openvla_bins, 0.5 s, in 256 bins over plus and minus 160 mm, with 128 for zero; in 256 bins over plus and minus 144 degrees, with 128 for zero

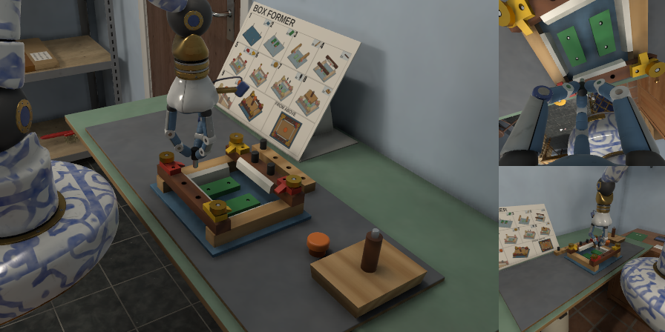R -102 -32 980, -2 86 51, -30 49 -82, 10, tips 0 -12 146, 12 7 146, -12 7 146. Base. Camera 609, 3 -86 -51

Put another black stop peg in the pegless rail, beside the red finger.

114 145 123 128 128 128 0 128 128 128 128 128 128 128 128 128 128 128 128
